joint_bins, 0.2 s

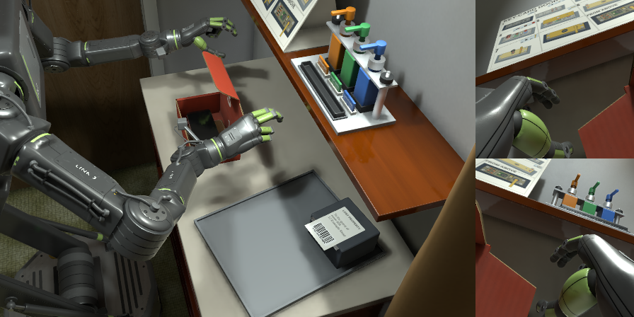R joints 60 43 -97 101 -52 -63 136, 596 -126 983, 84 31 -45, 51 -14 85, 60, tips 15 9 124, 23 85 125, 6 84 125, -10 40 66, -22 39 59. L joints 9 30 -12 97 118 4 -71, 602 250 984, 83 -32 -45, -51 -13 -85, 60, tips 15 -9 125, 24 -84 126, 7 -84 125, -10 -41 66, -21 -39 60. Torso joints 465. Base. Camera 263 -930 1781, 21 66 -72, 96 -29 1

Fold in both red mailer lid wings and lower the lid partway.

128 128 128 128 128 128 128 160 128 128 128 128 128 128 128 128 128 128 128 128 128 128 128 128 127 128 127 127 127 128 159 128 128 128 128 128 128 128 128 128 128 128 128 128 128 128 128 128 128 128
